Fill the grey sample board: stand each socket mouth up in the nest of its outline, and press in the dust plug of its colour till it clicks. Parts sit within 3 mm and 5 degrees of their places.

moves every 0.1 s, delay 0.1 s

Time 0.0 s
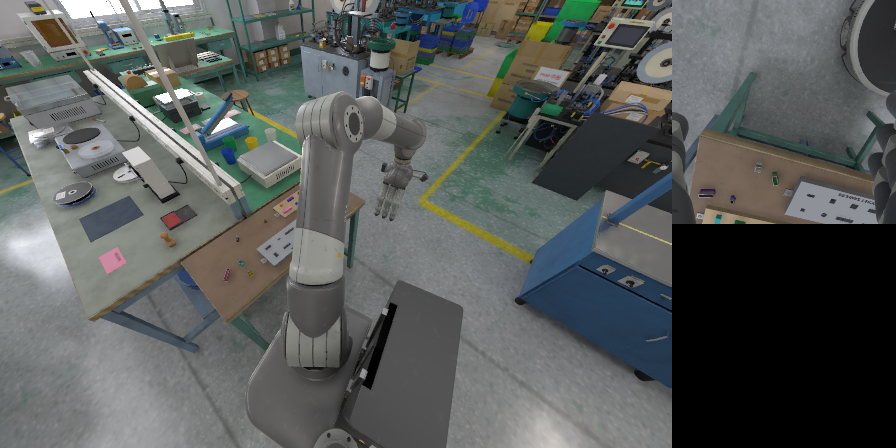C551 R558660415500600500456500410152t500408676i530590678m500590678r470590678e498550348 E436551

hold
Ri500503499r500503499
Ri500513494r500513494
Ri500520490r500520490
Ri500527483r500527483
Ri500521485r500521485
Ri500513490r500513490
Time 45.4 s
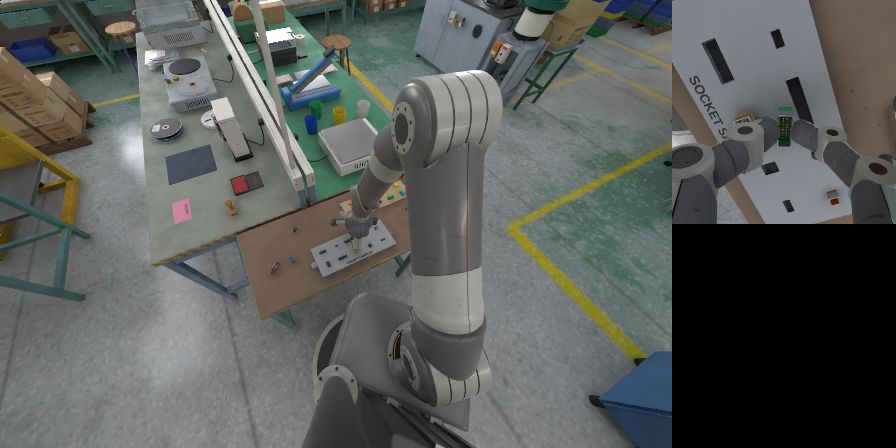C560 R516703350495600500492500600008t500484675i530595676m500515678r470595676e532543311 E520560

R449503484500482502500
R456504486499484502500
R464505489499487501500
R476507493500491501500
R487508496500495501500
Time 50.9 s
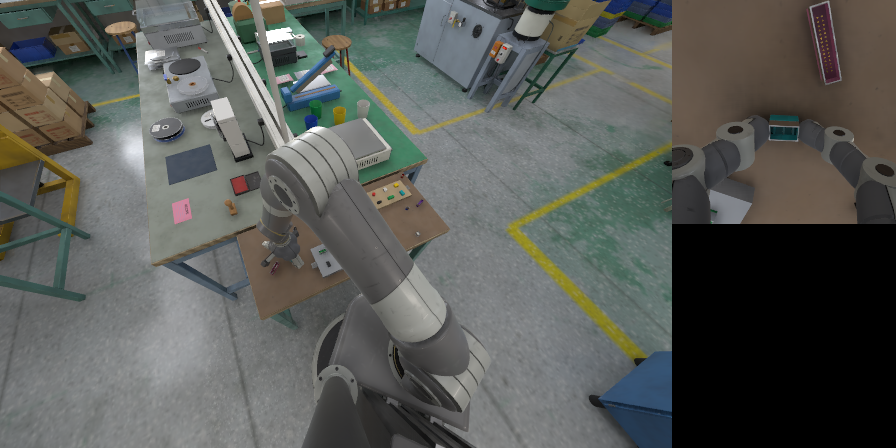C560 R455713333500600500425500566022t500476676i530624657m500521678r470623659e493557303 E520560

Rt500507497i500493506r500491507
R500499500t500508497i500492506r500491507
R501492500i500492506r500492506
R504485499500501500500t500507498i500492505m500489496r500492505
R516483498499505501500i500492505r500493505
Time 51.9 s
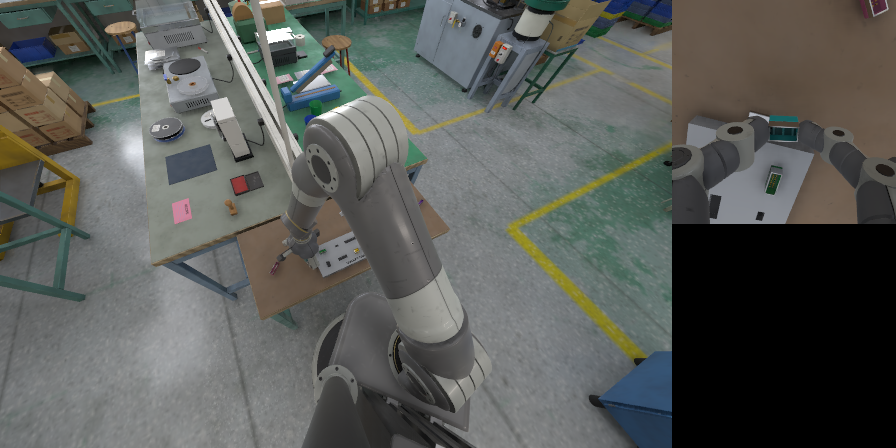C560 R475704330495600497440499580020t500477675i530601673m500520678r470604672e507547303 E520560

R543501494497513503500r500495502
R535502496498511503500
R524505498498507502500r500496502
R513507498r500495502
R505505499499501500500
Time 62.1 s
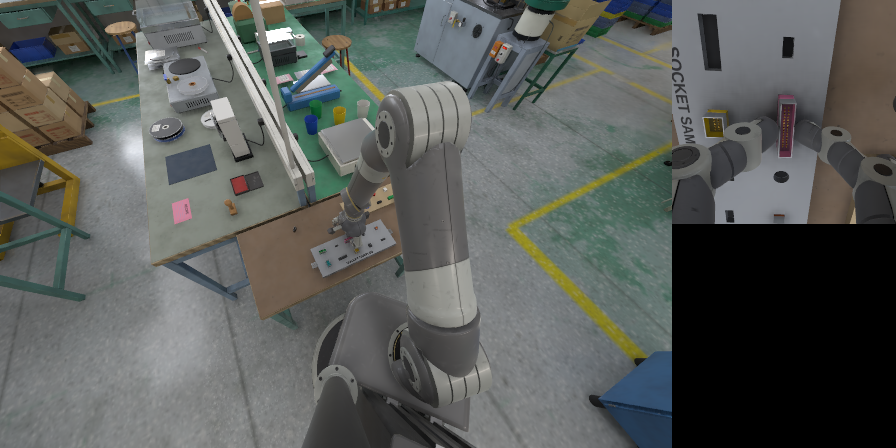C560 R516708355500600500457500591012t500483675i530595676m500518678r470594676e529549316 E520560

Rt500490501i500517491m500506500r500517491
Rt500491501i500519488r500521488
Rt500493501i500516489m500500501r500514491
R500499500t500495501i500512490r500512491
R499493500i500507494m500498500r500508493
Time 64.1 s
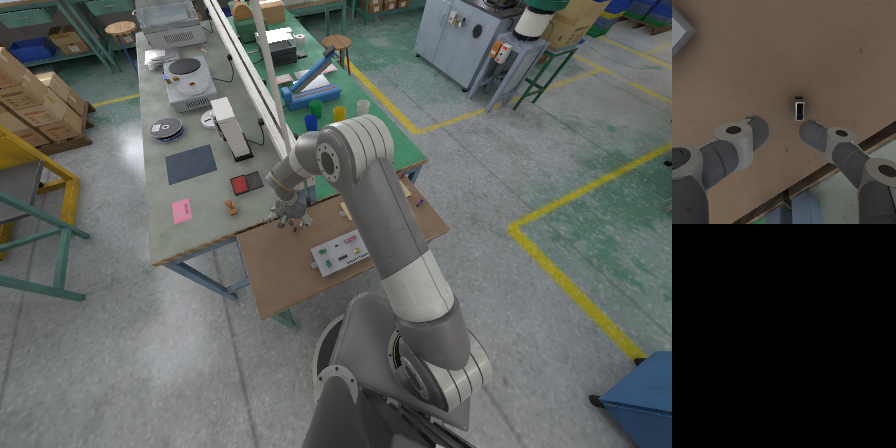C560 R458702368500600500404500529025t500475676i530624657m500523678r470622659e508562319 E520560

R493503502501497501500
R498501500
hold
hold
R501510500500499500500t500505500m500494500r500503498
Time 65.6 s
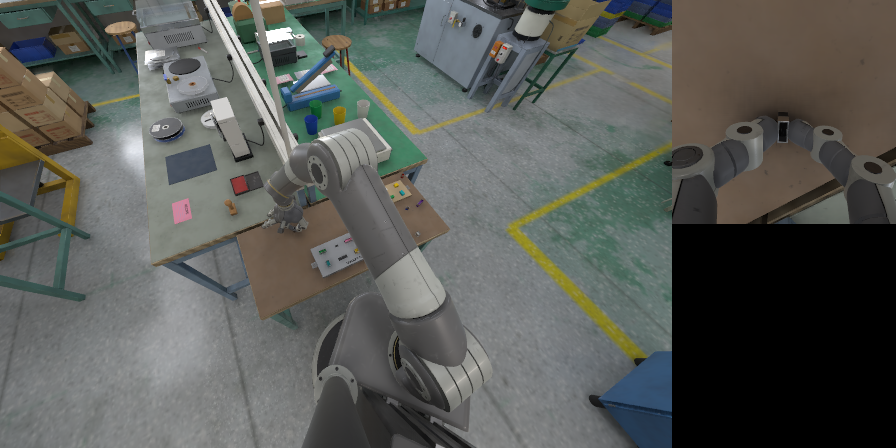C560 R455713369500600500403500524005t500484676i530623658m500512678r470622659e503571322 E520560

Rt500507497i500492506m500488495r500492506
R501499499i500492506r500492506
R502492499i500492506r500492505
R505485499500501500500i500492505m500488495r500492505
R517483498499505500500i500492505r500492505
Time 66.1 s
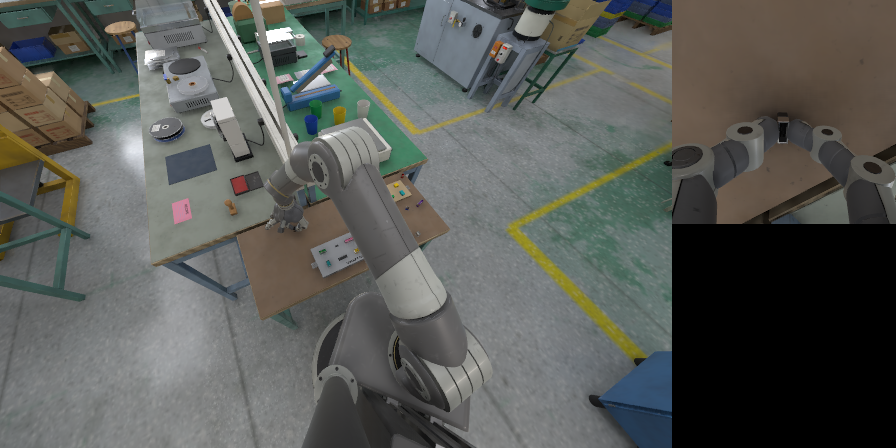C560 R456710368500600500403500524004t500484675i530611668m500512678r470610668e504570321 E520560

R530486496499508500500i500492505r500492505
R542489495499511501500i500492505r500492504
R548491494498512501500r500492504
R551494494498513501500r500493503
R551496493498513500500
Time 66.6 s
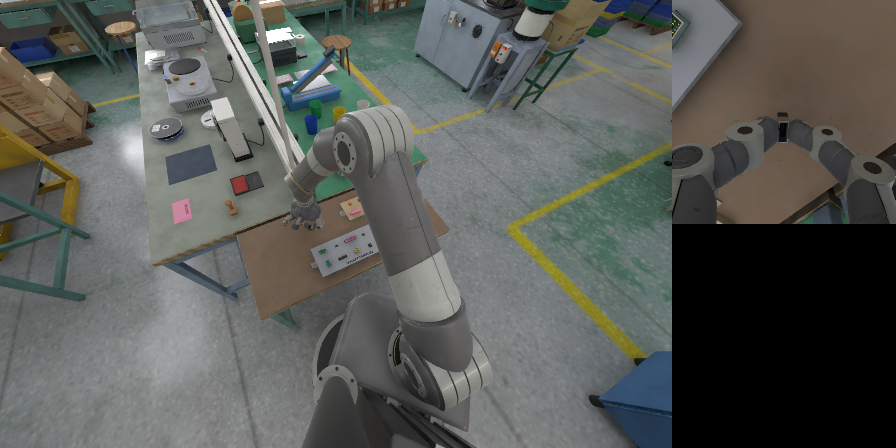C560 R475704366498600499409499542004t500484675i530600675m500512678r470598674e515559320 E520560

R551497493498513500500
R551497493498514501500
R551498493498513501500
R551499493498513501500
R551499494498513501500
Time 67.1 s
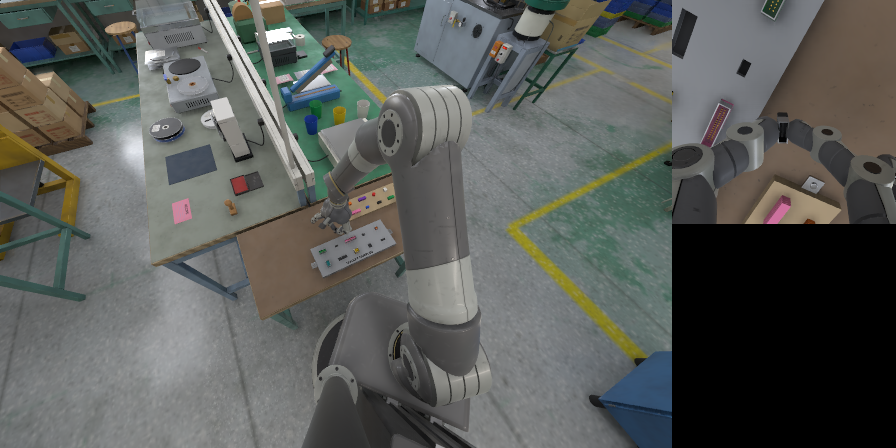C560 R503702362496600497423499563004t500484675i530599675m500512678r470595676e531550318 E520560

R551500494498513501500
R551500493498513500500
R551501492498513500500
R551502493499513501500
R550503494499513502500
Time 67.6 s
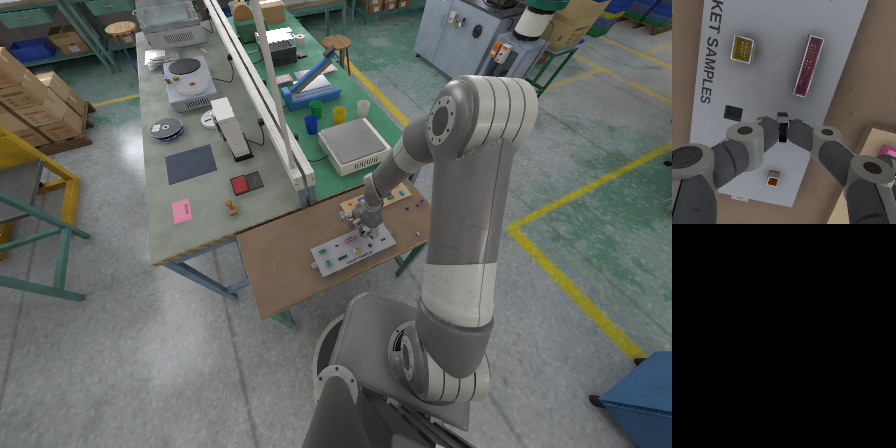C560 R532703358493600495441500581004t500484675i530599675m500512678r470595676e548547317 E520560

R545504494499512501500
R536506495499510501500
R523508497499506500500
R513508498500503500500
R505505499
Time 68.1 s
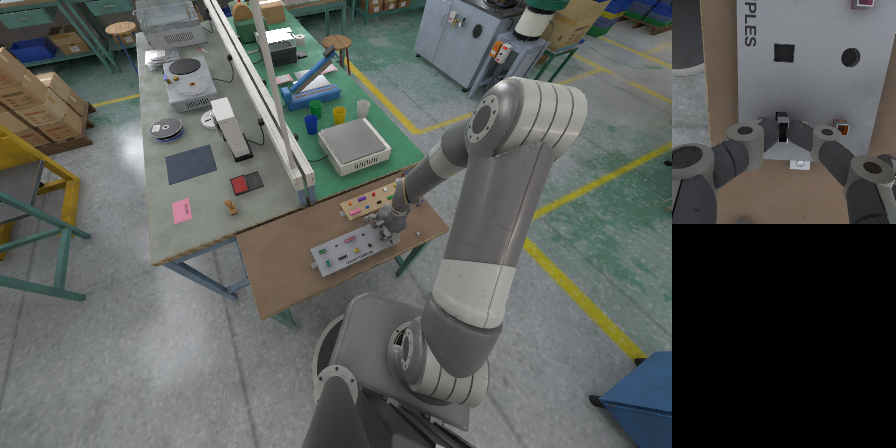C560 R551706356490599495457500590004t500484675i530599675m500512678r470595676e562548316 E520560

hold
hold
R499501500500501500500
R499503500
R500504501
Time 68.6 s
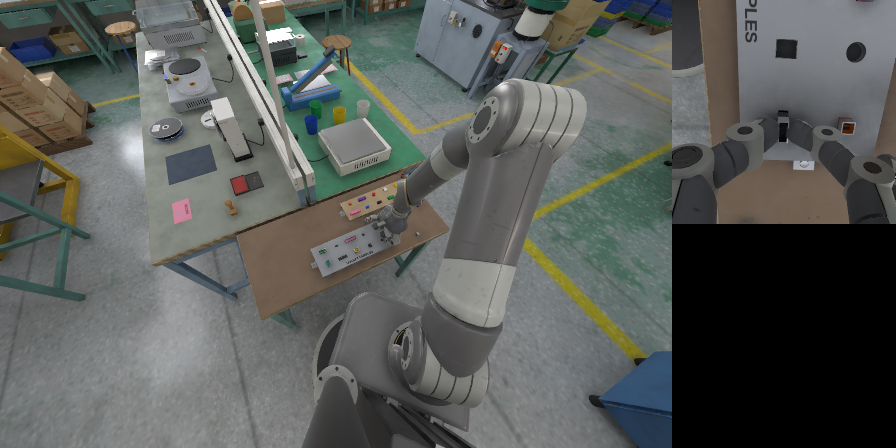C560 R552707356490599496458500591004t500484675i530599675m500512678r470595676e564549317 E520560

R501504501500500499500
R499503499502500494500
R497502498505500490500
R497501499504500492500
hold
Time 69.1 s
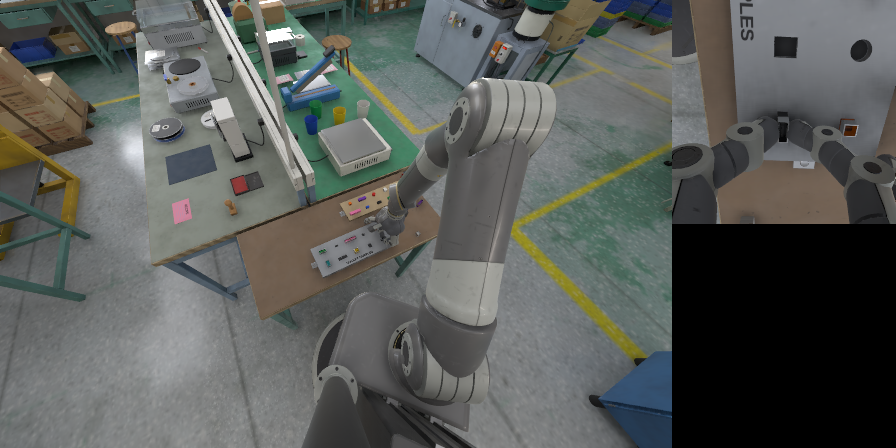C560 R551708356499600500458500591004t500484675i530599675m500512678r470595676e555548318 E520560

hold
Rt500505498m500491496
Rt500502500m500497499
Rt500499500m500501500
Rt500498500m500502500
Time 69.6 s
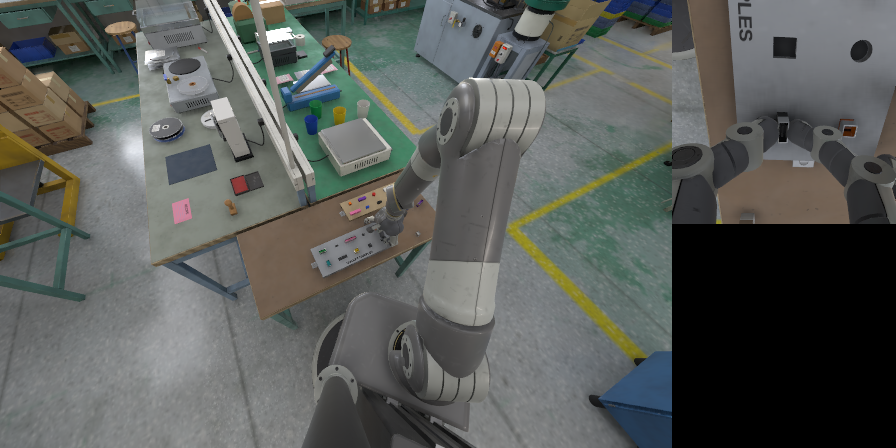C560 R551708356500600500458500591005t500484675i530599675m500512678r470595676e552548318 E520560

Rt500496500m500503500
Rt500495500m500504500
Rt500486500i500512492m500515500r500513493
Rt500484500i500519488m500517500r500520489
Rt500484501i500519487m500516500r500518490
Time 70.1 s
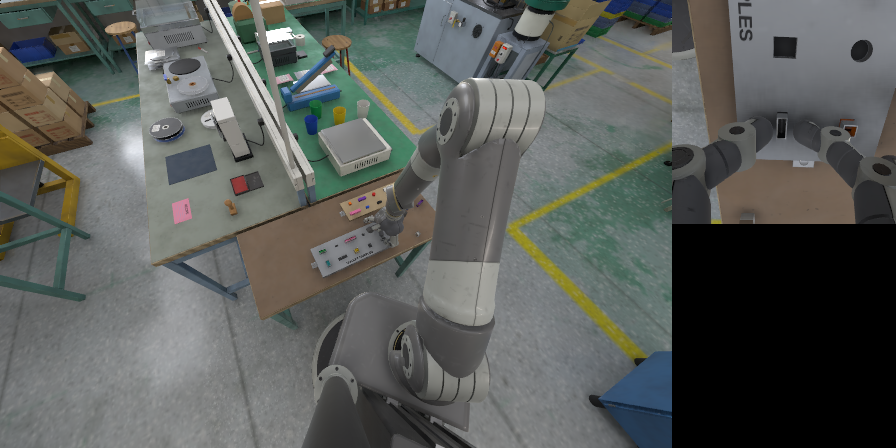C560 R551708356500600500458500591022t500476675i530605671m500521678r470601672e552548318 E520560

Rt500489500i500513490m500510500r500516489
R500499499t500498500i500508493m500503500r500513490
R500493500t500508499i500505495m500488498r500506495
R503486501t500520495i500501499m500471491r500496503
R516486503t500528491i500496503m500460483r500492506
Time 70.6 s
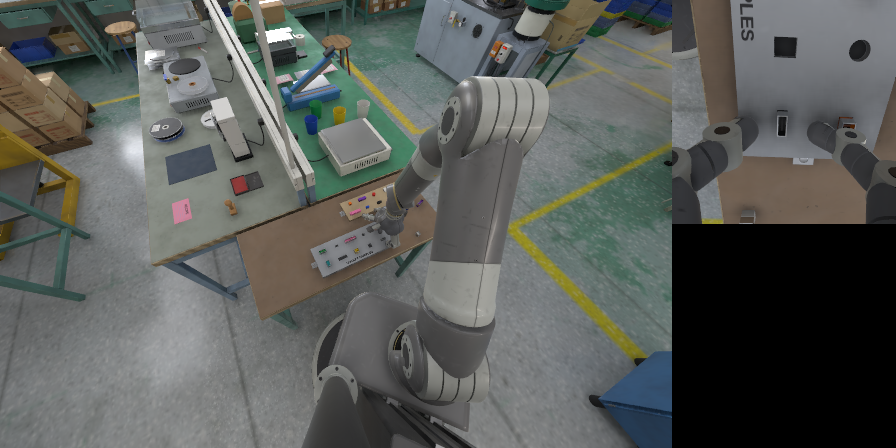C560 R551706356500600500458500591033t500469675i530620661m500526677r470622659e552547317 E520560

R530490506500499500500t500499501i500506495m500504502r500504497
R540494508500498501500t500490504i500509492m500521509
R545497509500497501500
R548499509500497500500i500505496
R547500509500498500500t500497501
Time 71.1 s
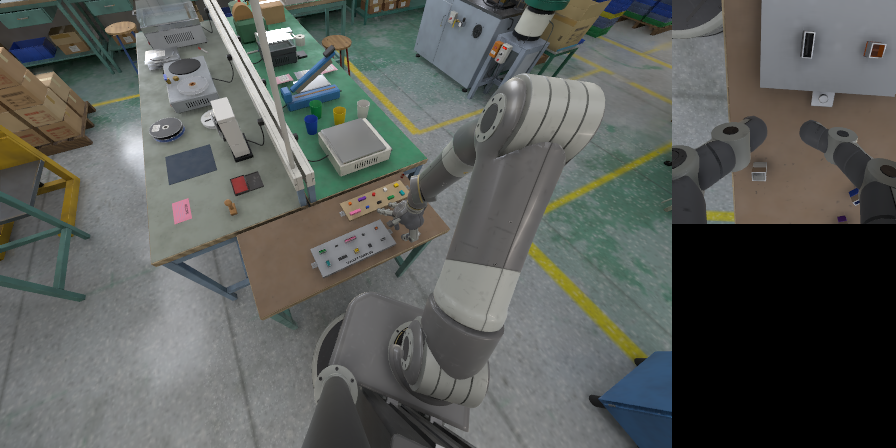C560 R571702359500600500455500589028t500473675i530622659m500525678r470625657e563545314 E520560

R542501508500498500500i500502498
R535502506
R525503504500499499500
R515504503
R507502502
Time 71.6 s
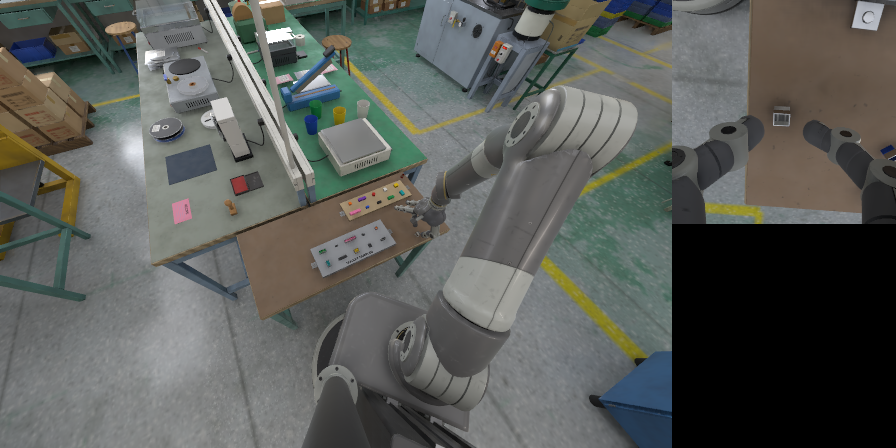C560 R589703363500600500452500588032t500471676i530625657m500526678r470625657e576549313 E520560

hold
hold
hold
R500511500t500504500m500495500
R500521500500501500500t500505500
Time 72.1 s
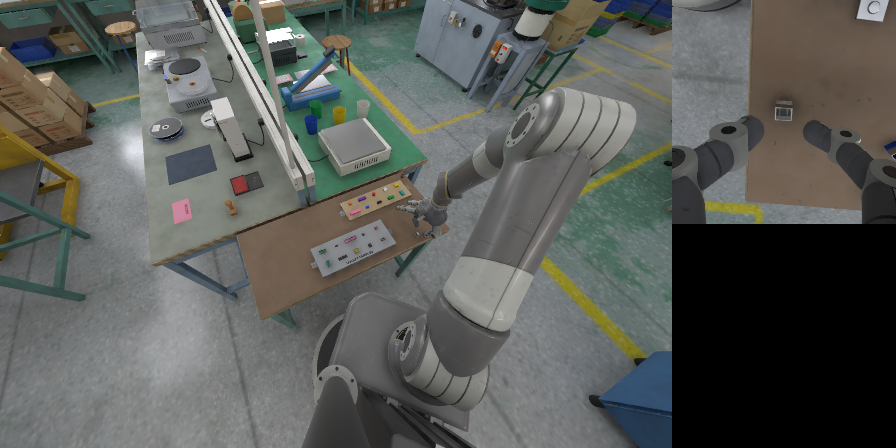C560 R591704363500600500452500588032t500471676i530625657m500526678r470625657e577550314 E520560

R500522500m500494500
R500516500t500505500m500494500
R500508499t500505500m500495500
Rt500505500m500494500
Rt500505500m500494500
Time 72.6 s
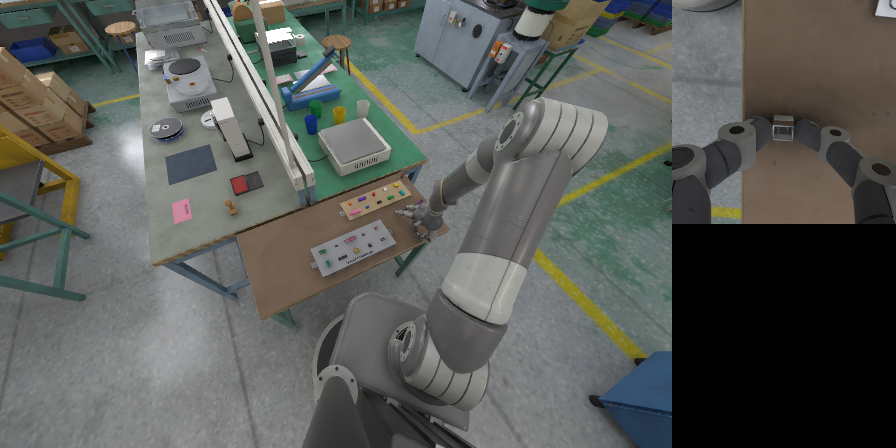C560 R591713363500600500453500588016t500478676i530625657m500518678r470625657e579556319 E520560

Rt500501500m500497499
Rt500503499i500497503m500493497r500498502
Rt500506497i500493506m500489495r500494505
Rt500507497i500493506m500488495r500491507
Rt500508497i500492506m500488495r500492506
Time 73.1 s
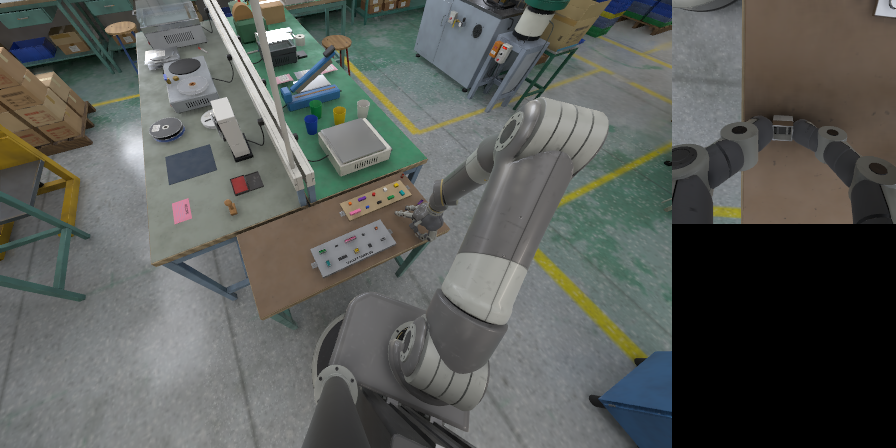C560 R591713363500600500453500588013t500480676i530621661m500516678r470621660e579556319 E520560

R500498500i500492506r500492506
R499492500i500492506r500492505e495494497
R497485500i500492505r500492505e493489494
R487482497500500501500i500492505r500492505e491486491
R476483493499501502500i500492505r500492505
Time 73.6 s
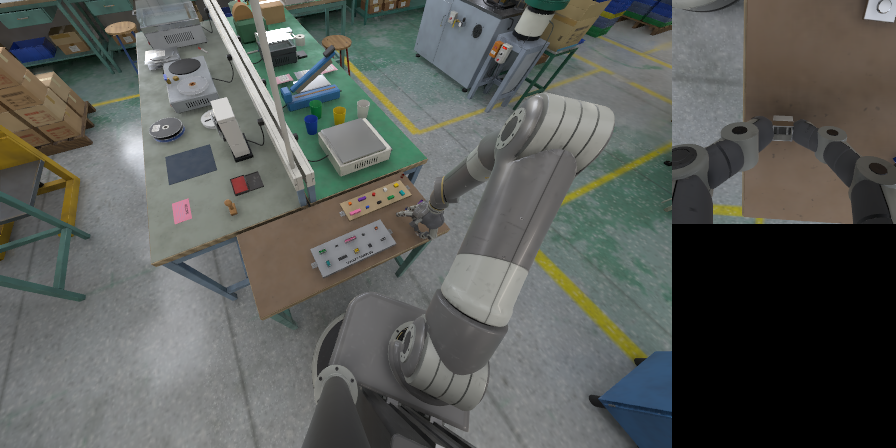C560 R589708363500600500453500588012t500480676i530608669m500516678r470608669e577554317 E520560

R465486490498501502500i500492505r500492505
R457489489498501502500i500494503r500492504
R455493489498501503500
R455495488499501503500
R455497488499501503500i500497501r500497501
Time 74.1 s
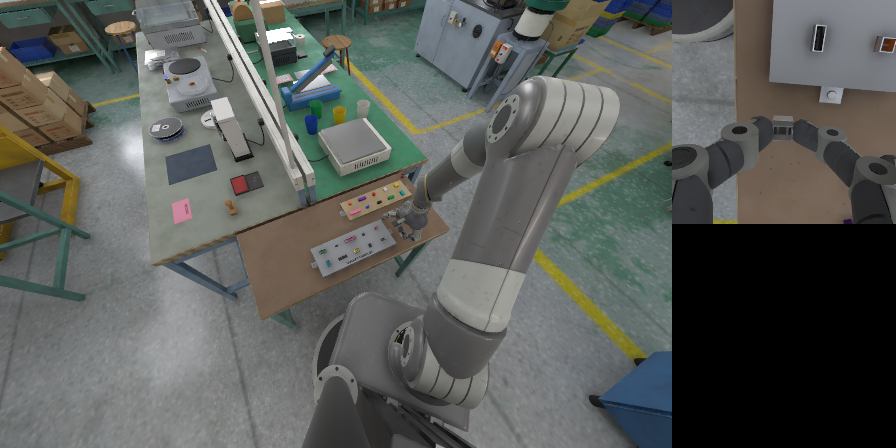C560 R568702357496600498454500589012t500480676i530599675m500516678r470597675e568546313 E520560

R454498488498501503500
R455500488498501503500i500496501
R457502488498501503500
R462505490499501503500
R470508491499501503500
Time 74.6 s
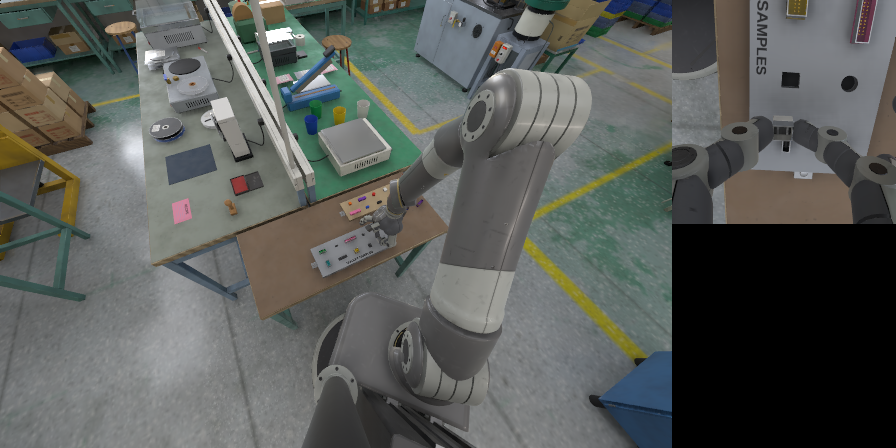C560 R543702351491599495456500590012t500480676i530594676m500516678r470594676e557543313 E520560

R484511495
R495512499
R500508501
hold
hold
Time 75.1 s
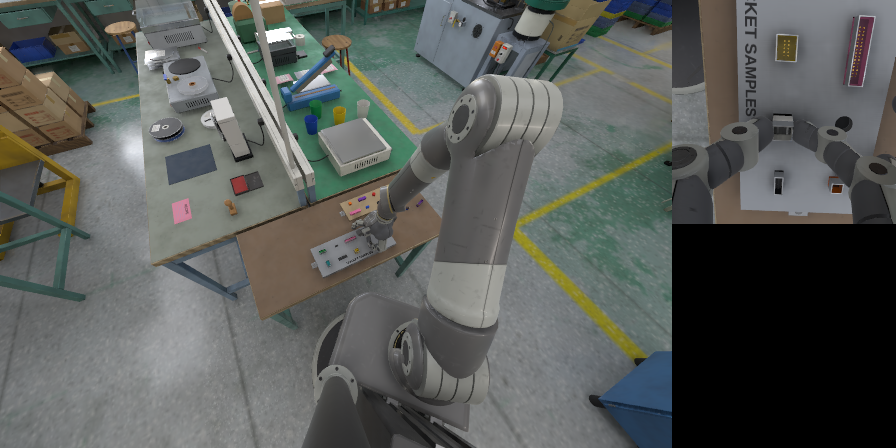C560 R537707349489599495457500590012t500480676i530594676m500516678r470594676e555547316 E520560

hold
R499501499
R499502499
R500503500
R502504501500500499500
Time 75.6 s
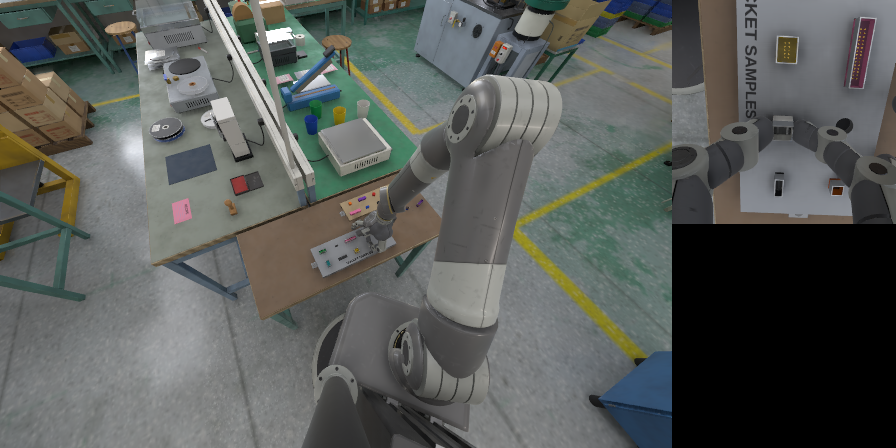C560 R537707349489599495457500590012t500480676i530594676m500516678r470594676e555547317 E520560

R500503500502500494500
R497502498505500490500e459495496
R496501498505500491500
hold
hold
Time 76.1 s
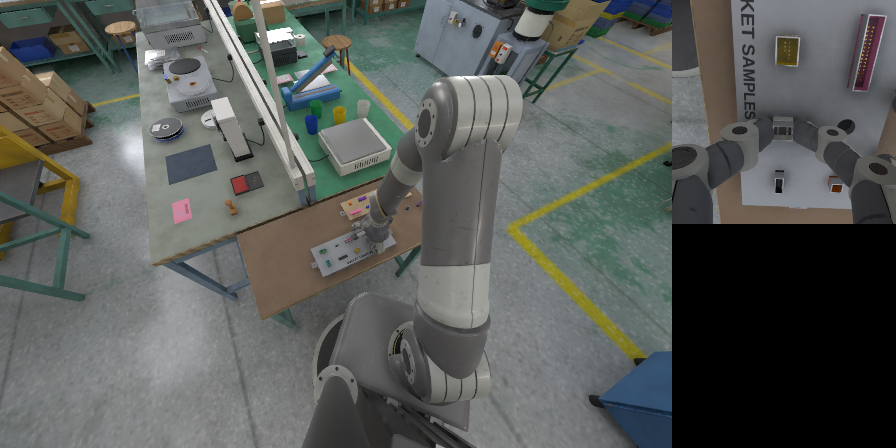C560 R537708349500600500457500590012t500480675i530594676m500516678r470594676e543546316 E520560

hold
Rt500507498m500489496
Rt500503499m500495498
Rt500499500m500501500
Rt500498500m500502500
Rt500497500m500503500
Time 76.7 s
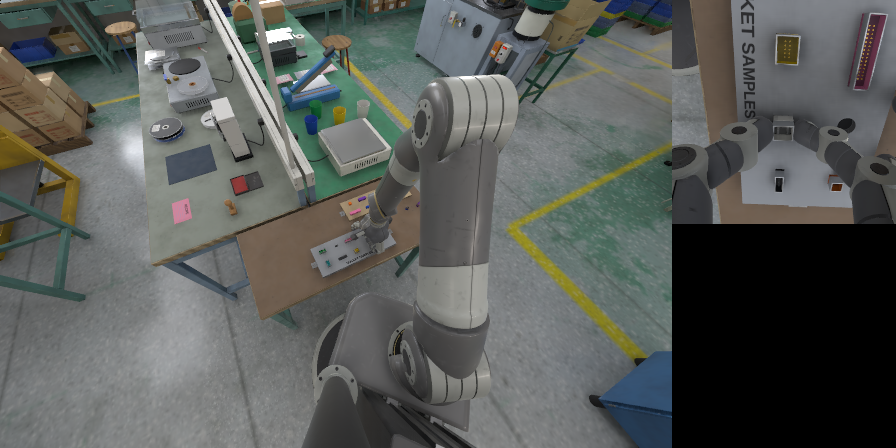C560 R537708349500600500457500590014t500479675i530594676m500517678r470594676e541546316 E520560

Rt500496500m500504500
Rt500494500i500511495m500506500r500511494
Rt500494500i500520489m500507500r500517491
Rt500494501m500506500r500517490
R500495501i500515490r500515490
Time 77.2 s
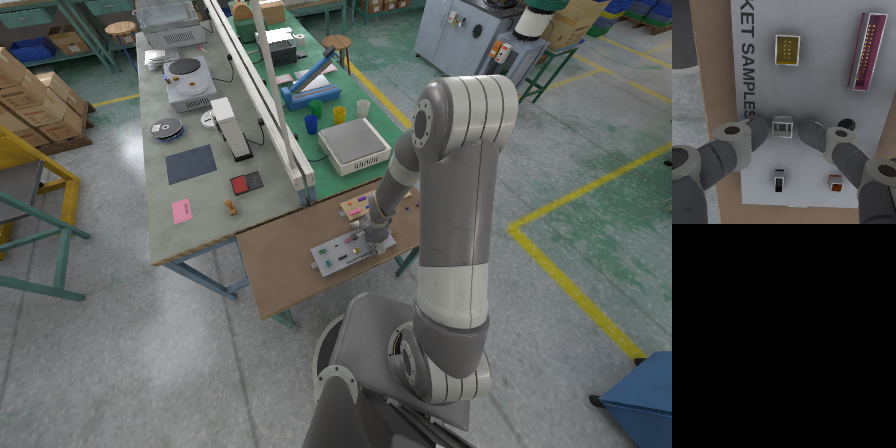C560 R537708349500600500457500590024t500475675i530604671m500522678r470604672e541546316 E520560

R502486502500501500500i500514489m500501500r500515489
R510484509500505500500t500505499i500508494m500492498r500509493
R520488520500510500500t500501500i500505496m500500501r500506496
R530493531500514500500t500504499m500496499
R535495536500516500500t500501500i500502498m500502501r500502498
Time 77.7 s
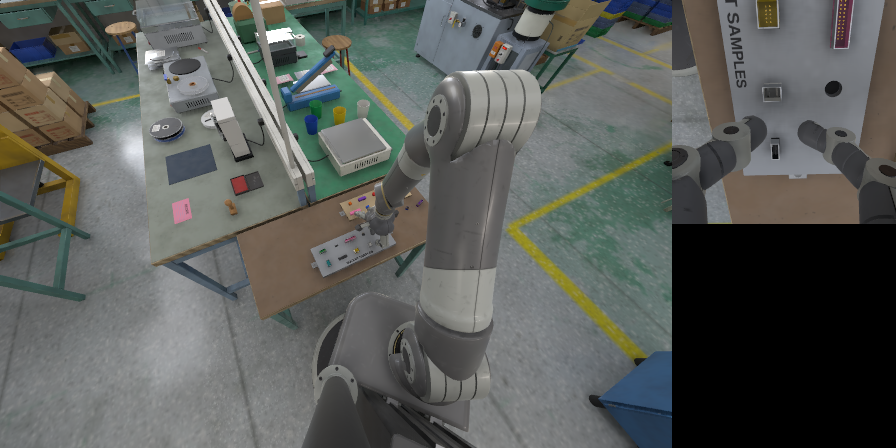C560 R543702355500600500467500594026t500473676i530623658m500523678r470623658e544543313 E520560

R537496537500518500500
R538497538500518500500i500501499r500501499
R538499538500518500500
R538500538501518500500
R538501538501518500500
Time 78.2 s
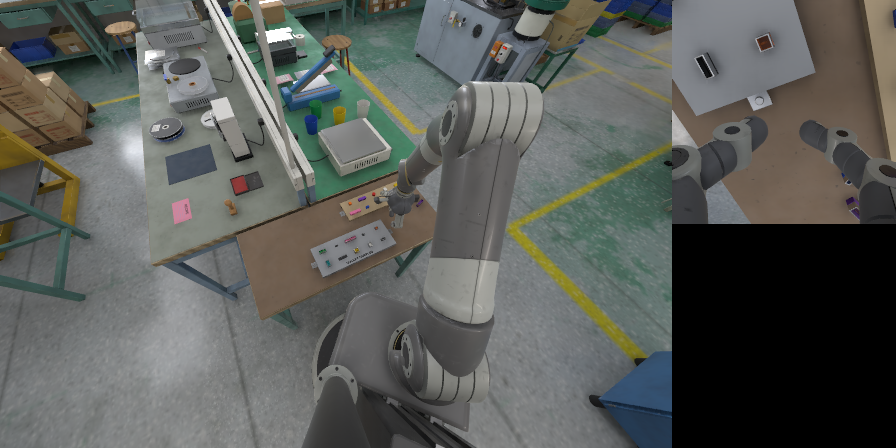C560 R561701374500600499497501600026t500474676i530625657m500523678r470624657e553550319 E520560

R538502538501518500500
R535503535500516500500
R529503530501513500500
R521504522501510499500
R513505513501507499500
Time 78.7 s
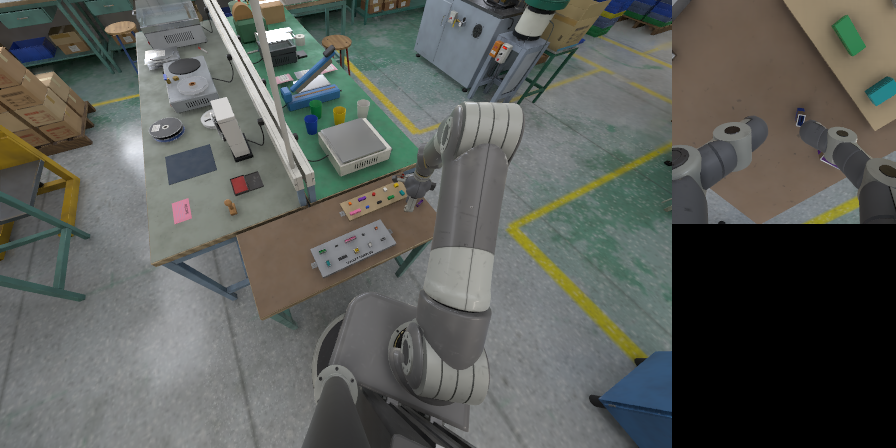C560 R582702394500600500530501595026t500474676i530625657m500523678r470624657e560562328 E520560

R507504507
R503502502501501500500
R501500500
hold
R500500500t500501500m500498500
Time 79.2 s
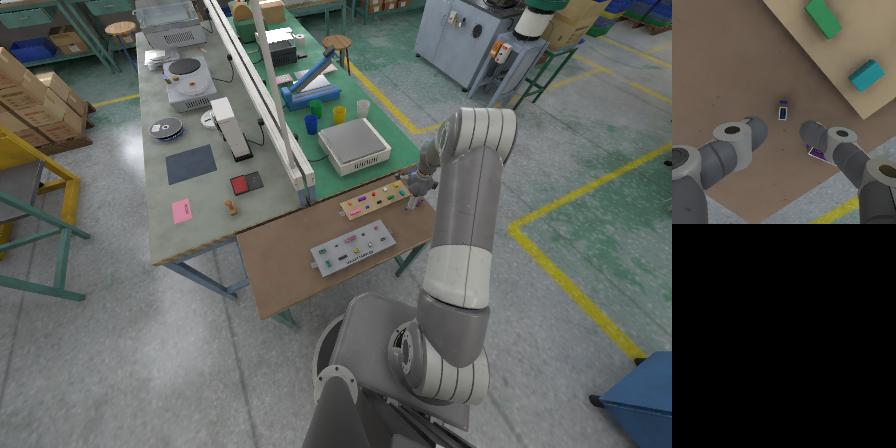C560 R585704397500600500535500594026t500474676i530625657m500523678r470624657e562566330 E520560

R500508500500501500500t500504500m500495500
R500518500500503500500
R500521500500503500500t500504500m500495500
R500517499500502500500t500504500m500495500
R500510499t500504500m500495500
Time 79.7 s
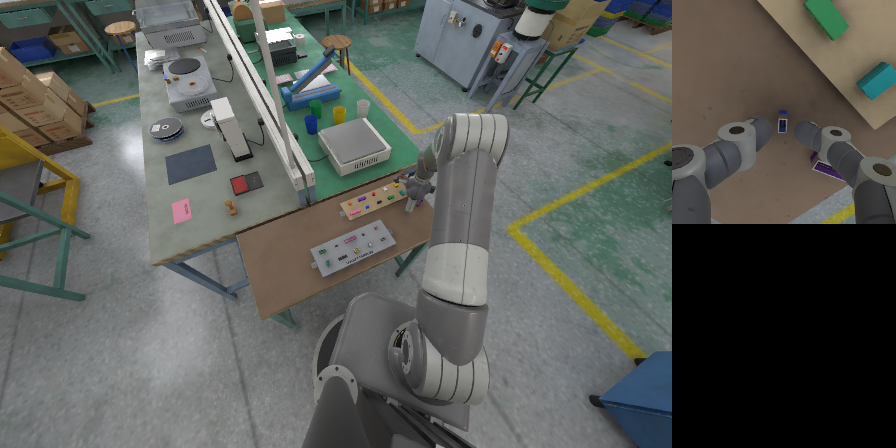C560 R585711397500600500538500592016t500478675i530625657m500518678r470624657e562570332 E520560

Rt500504500m500495500
Rt500504500m500495500
Rt500504500m500495500
Rt500504501m500495500
Rt500501499m500496498r500500501
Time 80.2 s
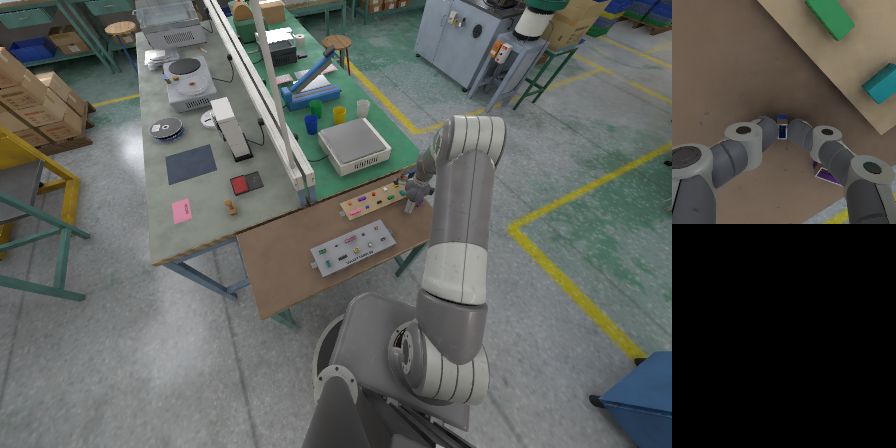C560 R585712397500600500539500592005t500483676i530625657m500512679r470624657e562571333 E520560

Rt500503498i500496503m500492496r500496503
Rt500506497i500493506m500488494r500493506
Rt500507497i500492506m500489495r500493506
Rt500507497i500492506r500492506
Ri500492506r500492506
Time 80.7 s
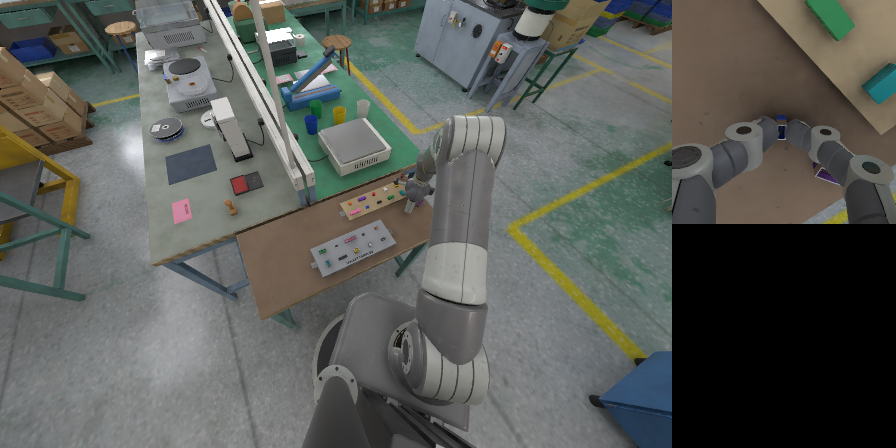C560 R585712397500600500539500592003t500484675i530617662m500510678r470618662e562571333 E520560

R500494500i500492505r500492505
R500485500i500492505r500492505
R493479496500498500500i500492505r500492505
R482479489500494501500i500493504r500492505
R469483482500491501500i500493504r500492505
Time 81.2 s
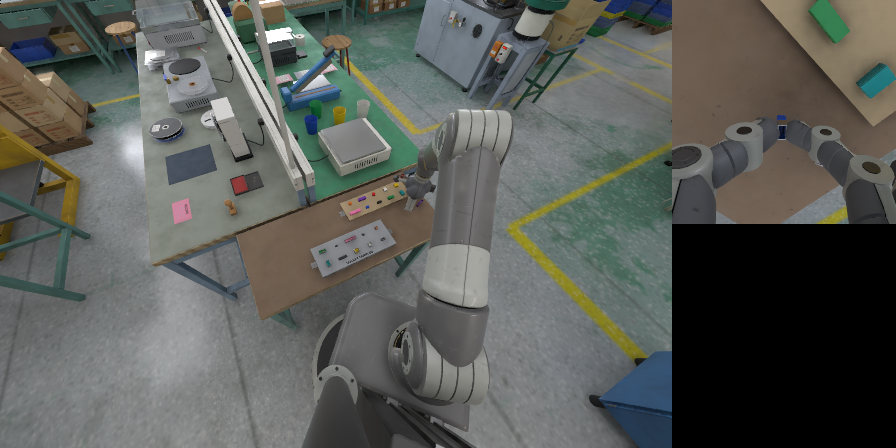C560 R582706396500600500536500593003t500484675i530605670m500510678r470605671e561567331 E520560

R460488476500489501500i500493504r500491504
R455493473500487502500
R455495473500487502500i500494503r500495502
R455496473500487502500
R455497473499487502500
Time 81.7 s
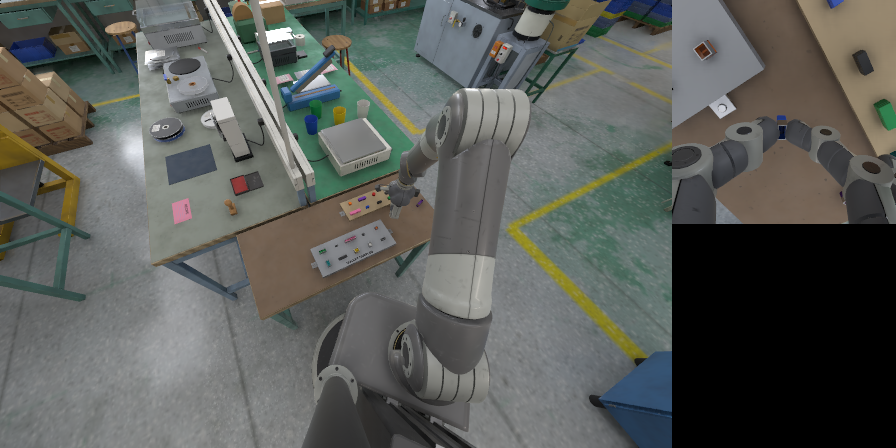C560 R560701382497600501514499599003t500484675i530596675m500510678r470595676e554554323 E520560

R455498473499487502500
R455498474499486503500
R455499473499486503500
R455500473499487502500
R455501473500487502500
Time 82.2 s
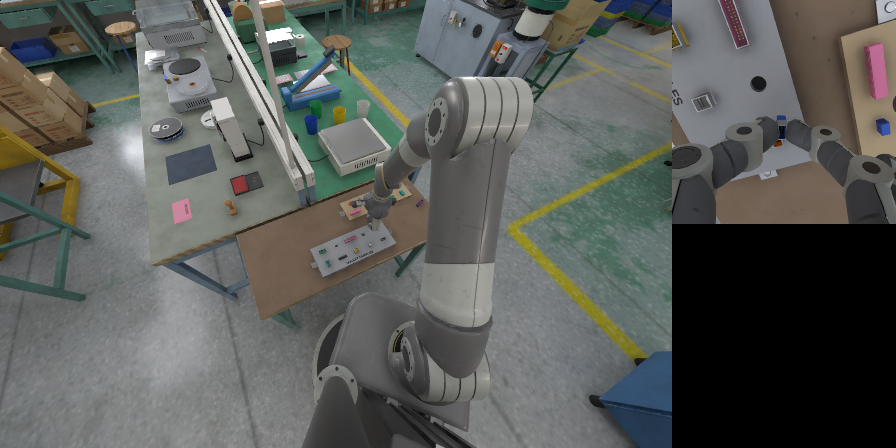C560 R534700367493600499488500599003t500484675i530595676m500510678r470594676e547547317 E520560

R455501474500487502500
R455502473499487502500
R455503473498487502500
R460505476499489502500
R467508481499491502500
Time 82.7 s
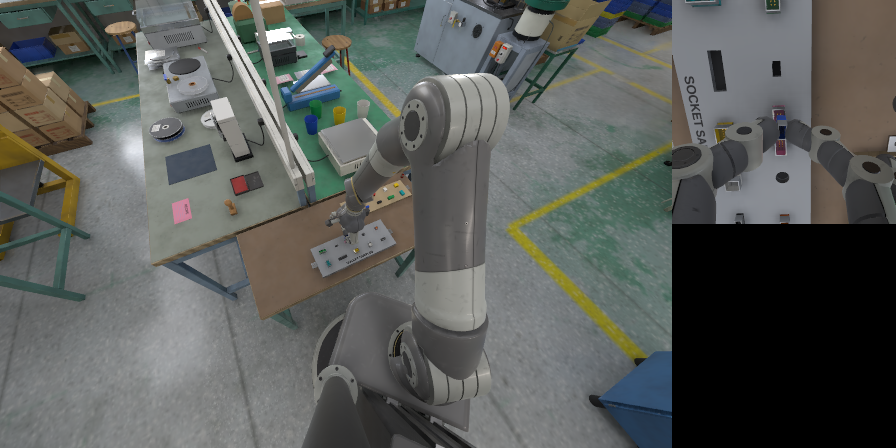C560 R510701352490599496464500593003t500484675i530594676m500510678r470594676e537545314 E520560

R479511487499494501500
R492514496500497501500
R499511500
R501504500
hold
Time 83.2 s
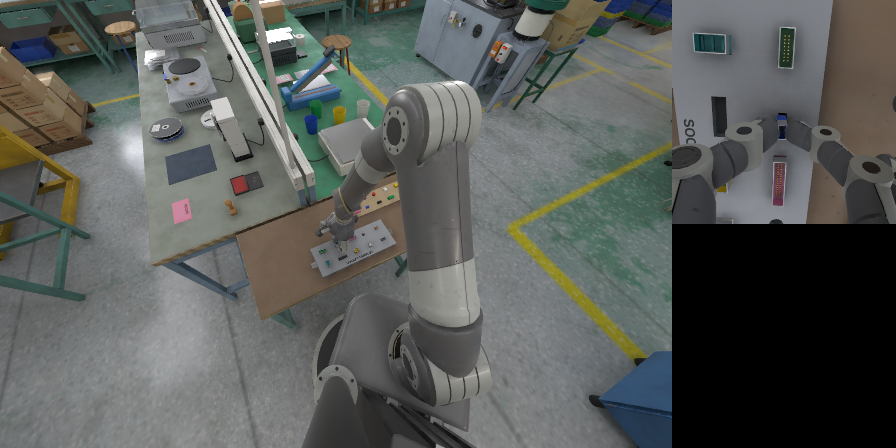C560 R502707348489599495457500590003t500484675i530594676m500510678r470594676e532548316 E520560

hold
R500501500
R499503501500501500500
R500503501
R501503500500500499500
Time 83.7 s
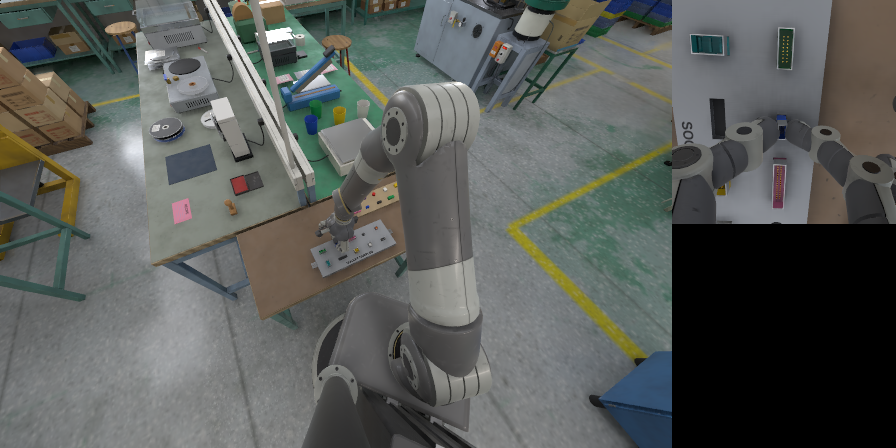C560 R502707348489599495457500590003t500484675i530594676m500510678r470594676e532549317 E520560

R500503499502500494500
R497502498505500490500e460498486
R496501498504500492500
R499501499502500496500
hold
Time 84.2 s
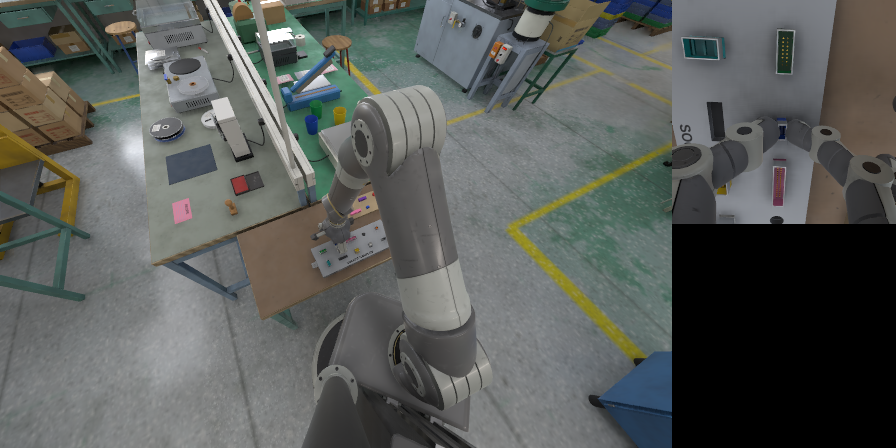C560 R502709348499600500458500591003t500484675i530594676m500510678r470594676e521549314 E520560

hold
Rt500505498m500491496
Rt500502499m500496498
Rt500499500m500501500
Rt500498500m500502500
Rt500497500m500503500
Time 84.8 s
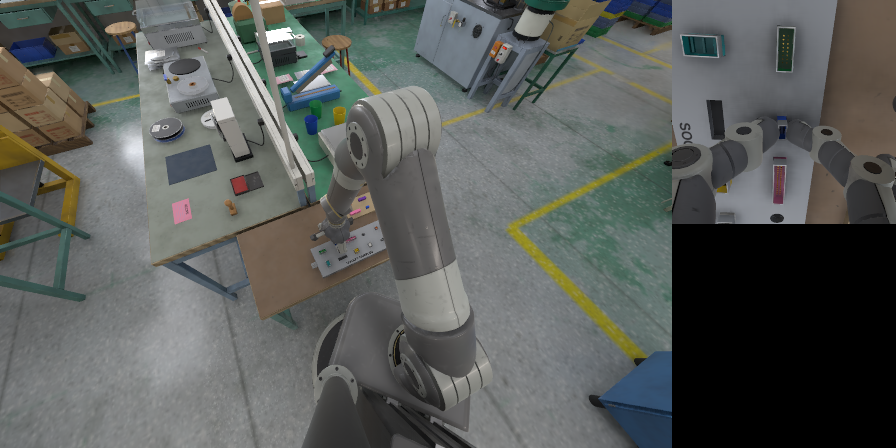C560 R501709348500600500457500591004t500484675i530594676m500511678r470594676e519549313 E520560

Rt500496500m500504500
R500500500t500488500i500513494m500513500r500513494
Rt500486501i500517491m500515500r500517491
Rt500486501i500517490m500513500r500520488
Rt500492501i500516489m500504501r500516489
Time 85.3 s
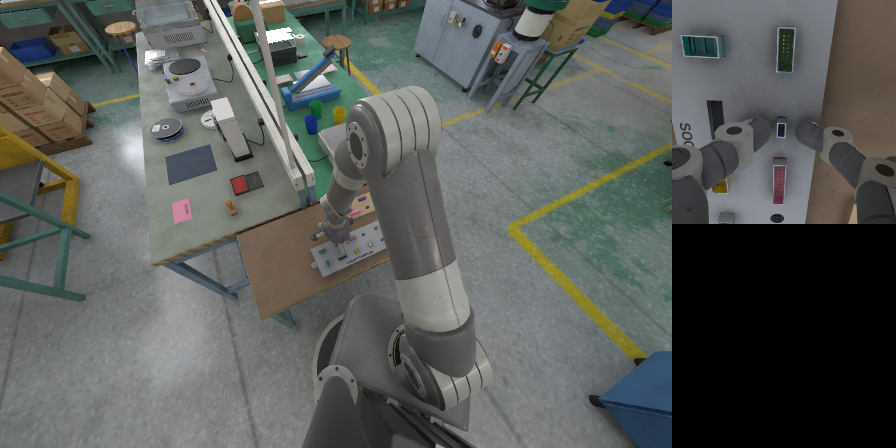C560 R501709348500600500457500590025t500474675i530605671m500522677r470605672e519549313 E520560

Ri500513490m500499501r500513490
Rt500497501i500510492m500500501r500509493
Rt500503500m500498500
Rt500505500
hold
